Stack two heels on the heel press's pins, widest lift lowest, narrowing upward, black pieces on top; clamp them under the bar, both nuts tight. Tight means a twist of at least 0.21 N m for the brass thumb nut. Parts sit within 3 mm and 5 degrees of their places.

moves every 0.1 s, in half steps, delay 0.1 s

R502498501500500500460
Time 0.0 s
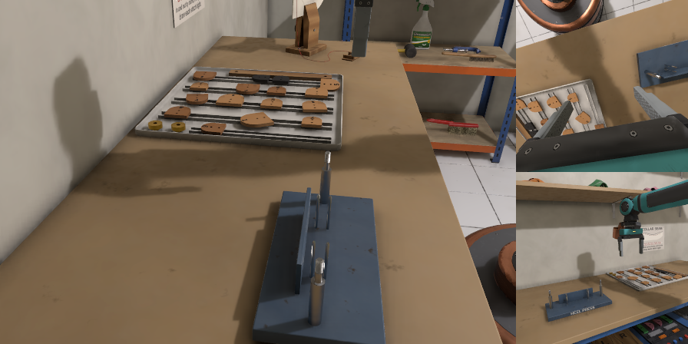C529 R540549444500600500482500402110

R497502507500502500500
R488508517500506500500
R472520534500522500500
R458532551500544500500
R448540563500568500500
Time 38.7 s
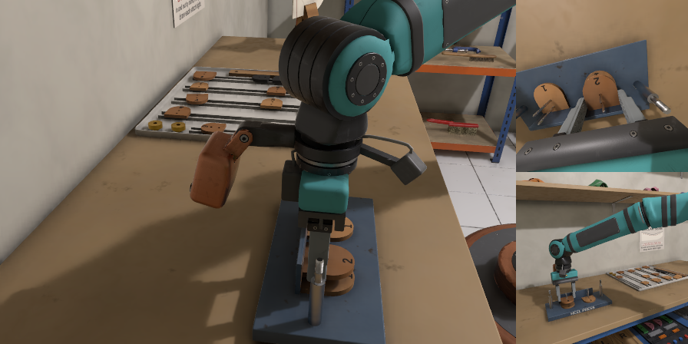C529 R517593361500600500484500401056

R502512501
R502512501
R501510503
R501510503
hold
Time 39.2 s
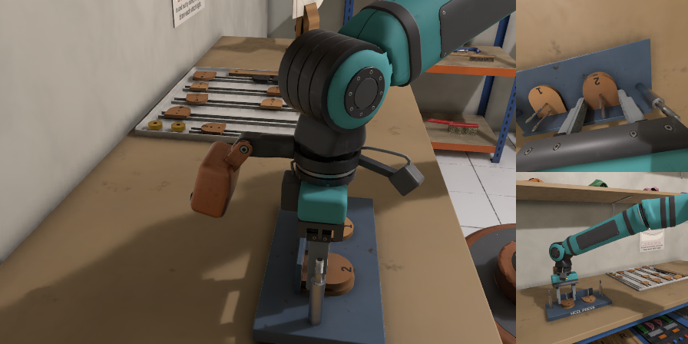C529 R517596361500600500484500401056

R502502501
hold
hold
R502498501500500500511
hold
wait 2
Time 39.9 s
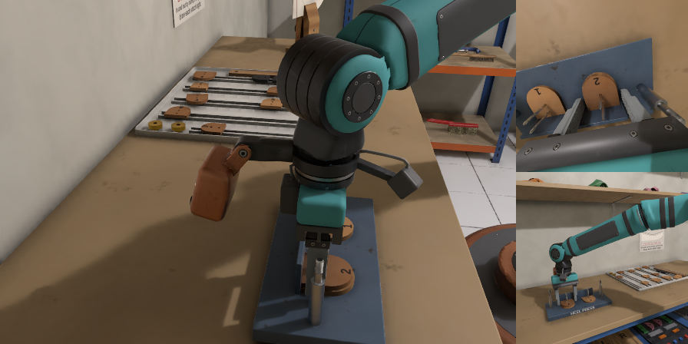C529 R517596361500600500484500401067

R504488502
R504472502
R502440501
R501404503
R497380523500504500500
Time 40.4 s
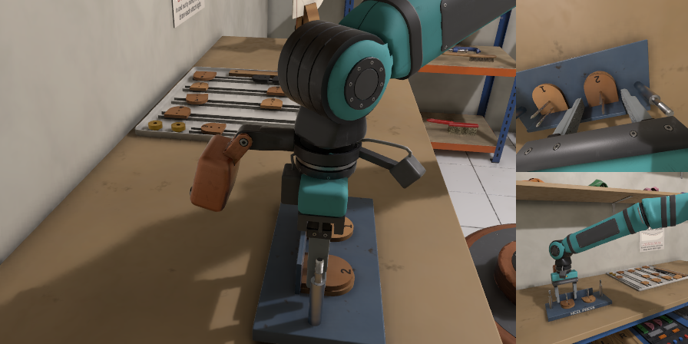C529 R517589361500600500484500401067

R488370556500512500500
R477392601500518500500
R467430639500524500500
R459468663500528500500
R458490676500530500500
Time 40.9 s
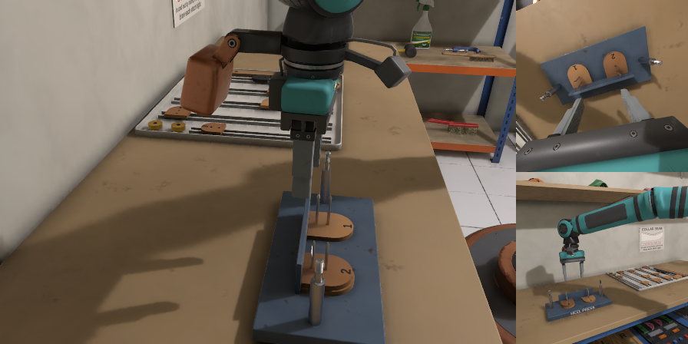C529 R512571381500600499472500404067

R456496679502534501500
R457498682502536501500
R455498681502538501500
R457498682502540501500
R455498681502540501500
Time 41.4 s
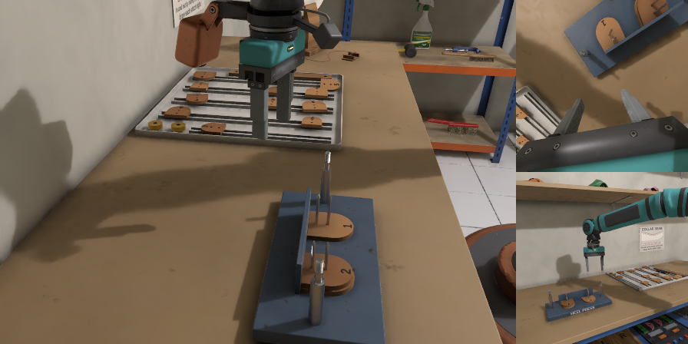C529 R503570417500600499449499414067

R455498681502542501500
R455498681502544501500
R455498681503544499500
R457498682503546499500
R455498681503546499500
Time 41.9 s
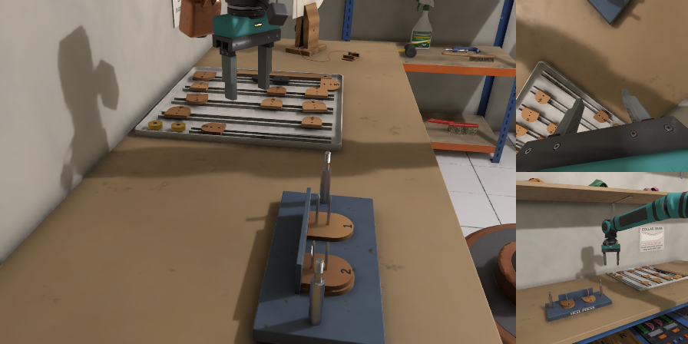C529 R493570453500600499426500433067

R455500681502546501500
R455500681502546501500
R455500681502544501500
R455500681502544501500
R455500681502544501500
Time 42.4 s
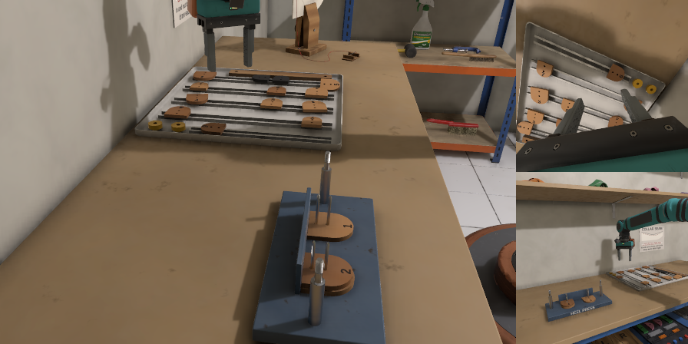C529 R484570489500600499408500460067

R455500681502542501500
R455504681502542501500
R454506679503540499500
R454514679503538499500
R455520677503536499500
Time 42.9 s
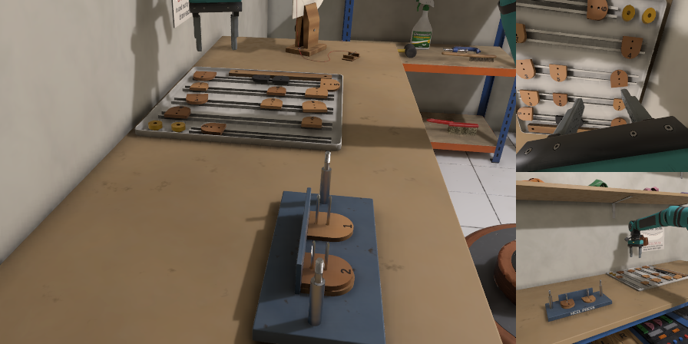C529 R474571525500600499401500488067

R456532675502532501500
R457546671502530501500
R462564656502526501500
R467582630502522501500
R478586591502516501500
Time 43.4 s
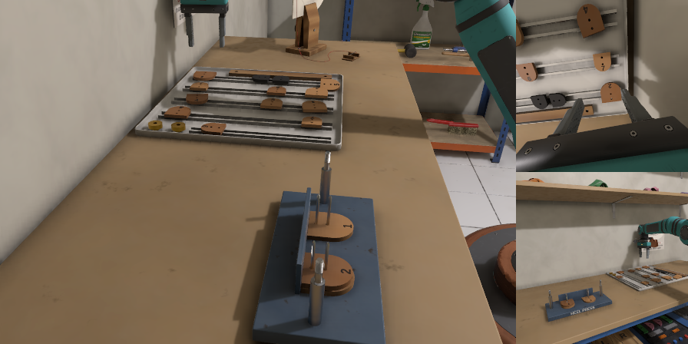C529 R465581559500600500400500509067

R486576551502510501500
R495554522
R499528506
hold
hold
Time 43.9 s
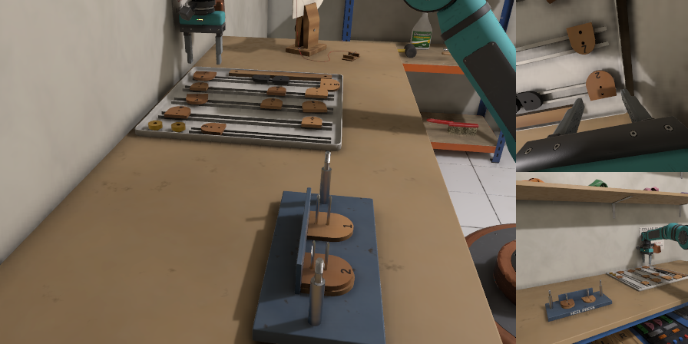C529 R464592566500600500401500513067

hold
R501498498
hold
R502498496
R500498496
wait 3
